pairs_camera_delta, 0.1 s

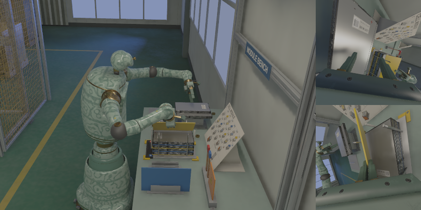R 99 113 1934, 26 37 89, -2 92 -38, 4. L 260 -45 2360, 18 91 -39, 3 -40 -92, 65. Base. Camera 1155, 2 -90 -43

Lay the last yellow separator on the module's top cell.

R: position x=+0 y=+0 z=+0 rotation rx=+0.2 ry=+0.0 rz=+0.0 grip=-4 | L: position x=-1 y=-20 z=+42 rotation rx=-7.8 ry=-1.8 rz=-3.5 | base forward=+0 left=+0 turn_left=+0.0
